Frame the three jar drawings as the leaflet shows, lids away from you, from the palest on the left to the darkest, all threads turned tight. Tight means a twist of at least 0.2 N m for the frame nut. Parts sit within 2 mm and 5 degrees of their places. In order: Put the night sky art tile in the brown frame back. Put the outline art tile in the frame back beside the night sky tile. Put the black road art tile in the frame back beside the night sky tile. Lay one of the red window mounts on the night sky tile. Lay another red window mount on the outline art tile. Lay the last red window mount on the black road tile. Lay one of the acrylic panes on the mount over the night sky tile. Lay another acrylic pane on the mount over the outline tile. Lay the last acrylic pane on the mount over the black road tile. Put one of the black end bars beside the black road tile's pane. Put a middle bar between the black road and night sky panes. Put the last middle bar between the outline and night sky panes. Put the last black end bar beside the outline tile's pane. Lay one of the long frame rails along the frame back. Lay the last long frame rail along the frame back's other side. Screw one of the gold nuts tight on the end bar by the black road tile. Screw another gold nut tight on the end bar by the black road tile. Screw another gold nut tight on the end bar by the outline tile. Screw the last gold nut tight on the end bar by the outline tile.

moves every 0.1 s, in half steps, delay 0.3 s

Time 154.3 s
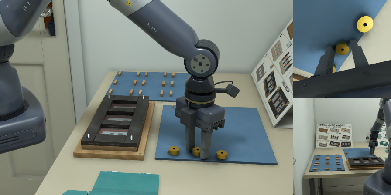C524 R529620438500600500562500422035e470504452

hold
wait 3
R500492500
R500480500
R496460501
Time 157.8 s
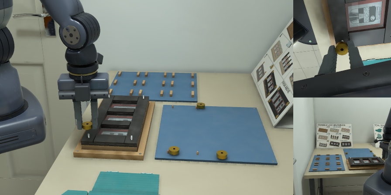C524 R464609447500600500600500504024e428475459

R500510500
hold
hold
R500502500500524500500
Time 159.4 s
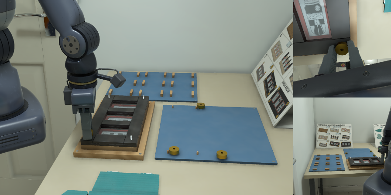C524 R464612447500600500487500401024e432476458

R502500498498610500500
R500500498498610500500
R500500498500610500500
R500500498500608500500
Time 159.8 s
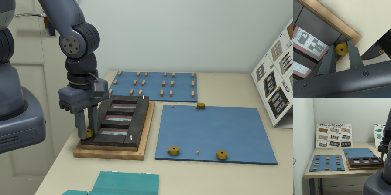C524 R464612447500600500419500441024e432476458

R500500498498608500500
R500500498498608500500
R500500498500608500500
R500500498500608500500
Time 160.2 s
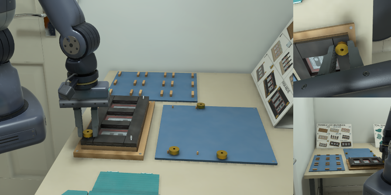C524 R464612447500600500402500518024e432476458

R498500498500610500500
R498500498500610502500
R498500498498604502500
R498500498498588502500
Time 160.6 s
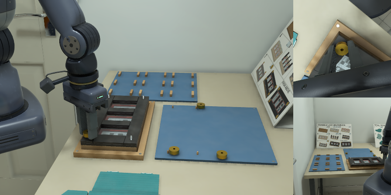C524 R464612447501600500445500584024e432476457

R498500498500562500500
R498500500500534500500
hold
hold
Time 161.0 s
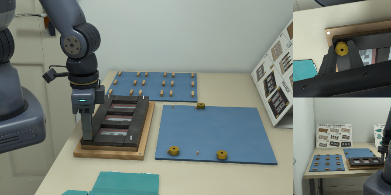C524 R464612447500600500505500600024e432476457

hold
R498500500500476500506
R498500500500450500500
R500500498500422500500
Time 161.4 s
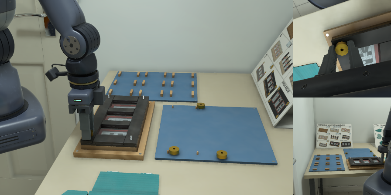C524 R464612447500600500511500599024e432476457

R500500498500400500500
R500500500500392500500
R500500500500390500500
R500500500500390500500
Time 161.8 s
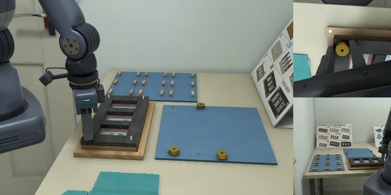C524 R464612446500600500458500591030e432476457

R500498500502388500500
R500498500502388500500
R500500500500390500500
R500500500500390500500
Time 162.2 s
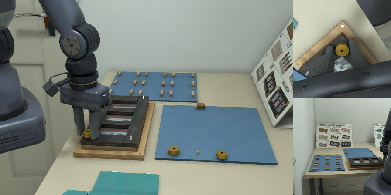C524 R464612447500600500405500530030e432476457

R500500500502390500500
R500500500502388500500
R500500500500388500500
R500500500500388500500
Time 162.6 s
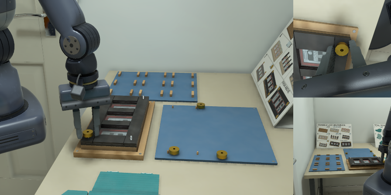C524 R464612447500600500408500460030e432476457

R500500500500390500500
R500500500500388500500
R500498500502390500500
R500498500502388500500
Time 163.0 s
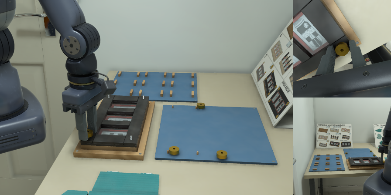C524 R464612446500600500479500402030e432476457

R500500500500388500500
R500500500500390500500
R500500500500388500500
R500500500502388498500
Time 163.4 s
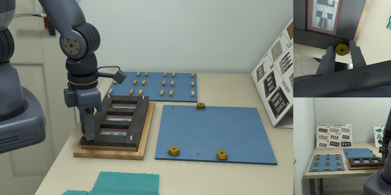C524 R464612447500600500549500413030e432476457

R498500500502388500500
R498500498500388500500
R500500500500390500500
R500500500500390500500
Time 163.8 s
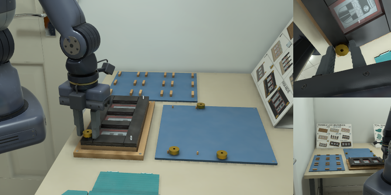C524 R464612447500600500599500488030e432476457

R500498500500394500500
R500498500502412500500
R500500500502438500492
R500500500500488498500
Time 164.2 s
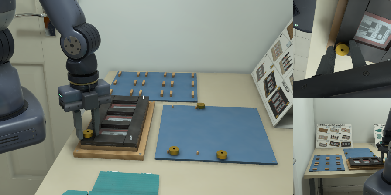C524 R464612446499600500578501563030e432476457

R500500500500536500500
R500500500500576500500
R500500500500600500500
R500500500498610500500
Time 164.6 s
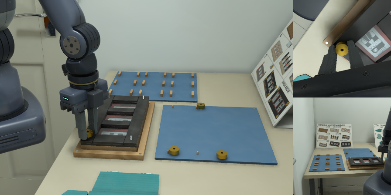C524 R464612447500600500568500573024e432476457

R500500500498614500500
R500500500500610500500
R500500500500610500500
R500500500500610500500
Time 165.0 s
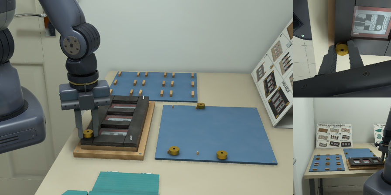C524 R464612446500600500600500504024e432476457

R500500500500612500500
R500500500500612500500
R500500500500610500500
R500500500500612500500
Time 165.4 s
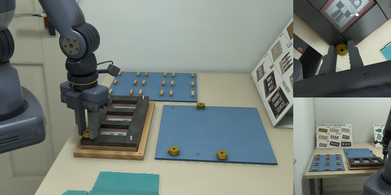C524 R464612446500600500577500437024e432476457

R500500500500610500500
R500500500500610500500
R500500500500610502500
R500500500500612502500
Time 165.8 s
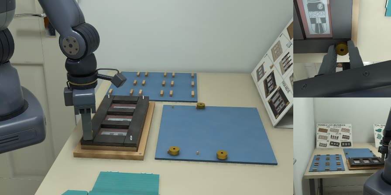C524 R464612447500600500505500400024e432476457

R500500500498614500500
R500500500498610500500
R500500500500612500500
R500498498500612500500
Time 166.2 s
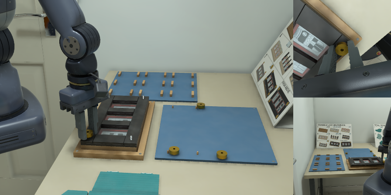C524 R464612447500600500423500436024e432476457

R500498498500610500500
R500498498498612500500
R500498500498610500500
R500498500500610500500
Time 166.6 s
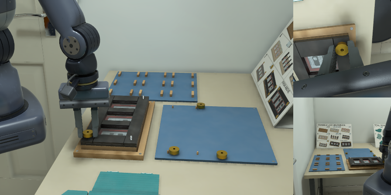C524 R464612447500600500401500514024e432476457

R500498500500612500500
R500498500500610500500
R500498500500608500500
R500498500500590500500
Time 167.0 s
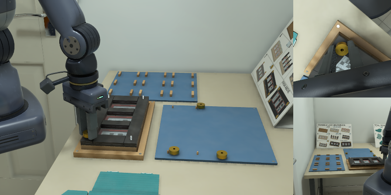C524 R464612447500600500435500576024e432476457

R500498500498564500500
R500498500500536500500
hold
hold
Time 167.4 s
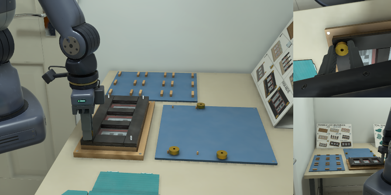C524 R464612447500600500501500600024e432476457

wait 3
R502500500
hold
hold
R500500500500476500506
R500500500500450500500
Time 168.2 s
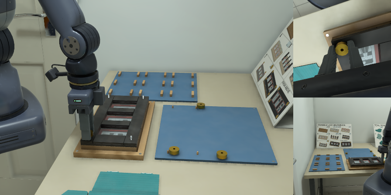C524 R464612447500600500511500599024e432476457

R500500500500422500500
R500500500500402500500
R500498500500392500500
R500498500500388500500
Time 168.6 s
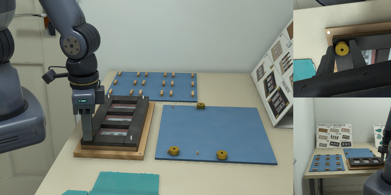C524 R464612446500600500476500597030e432476457

R500500500500388500500
R500500500502388500500
R498500500502390500500
R500500500500390500500
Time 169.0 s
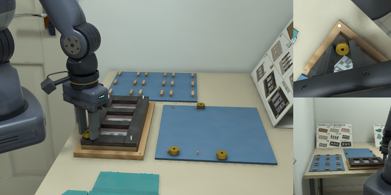C524 R464612446500600500413500549030e432476457

R500500500500390500500
R500500500500388500500
R500500500502390500500
R500498500502390500500
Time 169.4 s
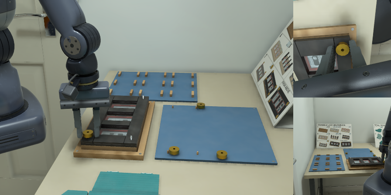C524 R464612447500600500405500469030e432476457

R500498500500388500500
R498500500500390500500
R498500500500388500500
R500500500500390500500
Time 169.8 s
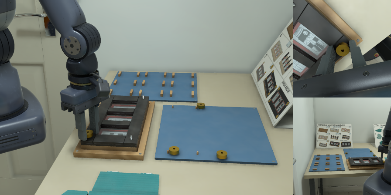C524 R464612446500600500459500409030e432476457

R500500500500388500500
R500500500502390500500
R500500500502392500500
R500500498500390500500
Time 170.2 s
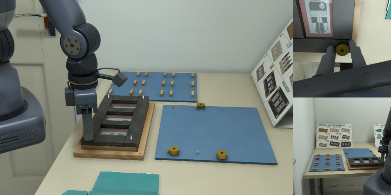C524 R464612447500600500530500405030e432476457

R500500500500386500500
R500498500500390500500
R500498500500388500500
R500500500502388500500
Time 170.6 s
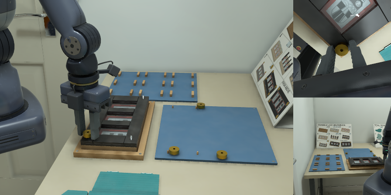C524 R464612446500600500594500467030e433477457

R500500500502388500500
R500500500500394498500
R498500500500410498500
R498500500500442500492
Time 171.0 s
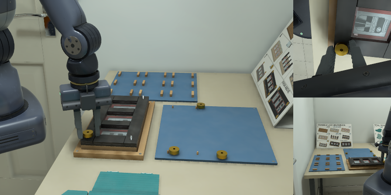C524 R464612447499600500593500538030e433477457

R500498500500490500500
R500498500500536500500
R500498500500574500500
R500498500500600500500
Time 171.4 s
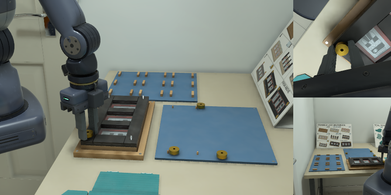C524 R464612447500600500559500581024e432476457

R500498500500608500500
R500498500500610500500
R502498500500612500500
R502498500500612500500
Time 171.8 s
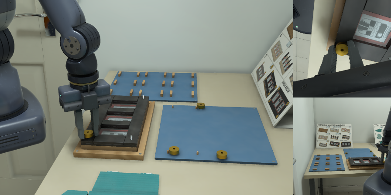C524 R464612447500600500597500524024e432476457

R500498500500610500500
R500498500500610500500
R500498500500610502500
R500498500500612502500
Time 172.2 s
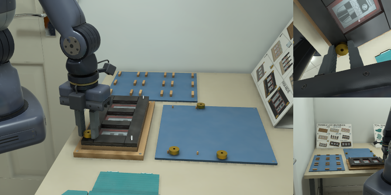C524 R464612446500600500588500453024e432477457

R500498500498610500500
R500498500498612500500
R500498500500612500500
R500498500500610500500
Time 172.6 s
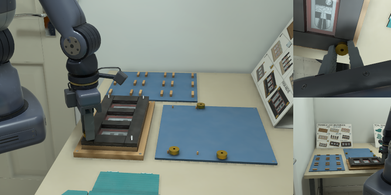C524 R464612446500600500516500401024e433477457

R500498500500612500500
R500498500500612500500
R500498500500614500500
R500498500498610500500
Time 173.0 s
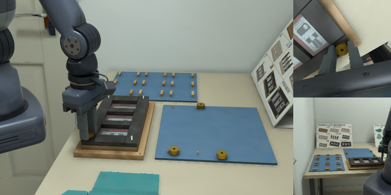C524 R464612446500600500438500421024e433477457

R500498500498610500500
R500498500500612500500
R500498500500610500500
R500498500500614500500
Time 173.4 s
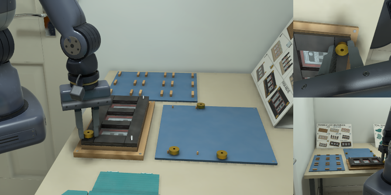C524 R464612446500600500401500483024e433477457

R500498500500610500500
R500498500500612500500
R498498500498612500500
R498498500498608500500
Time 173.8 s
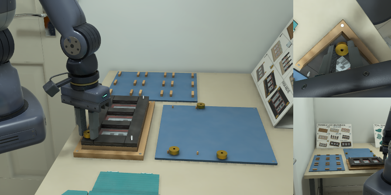C524 R464612446500600500421500561024e433477457

R500498500500586500500
R500498500500564500500
R500498500500536500500
hold
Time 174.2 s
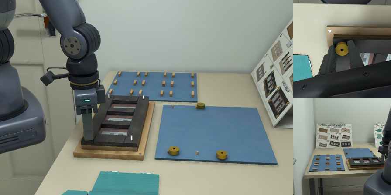C524 R464612447500600500495500600024e433477457

hold
R500498500500476500506
R500498500500450500500
R500498500500422500500
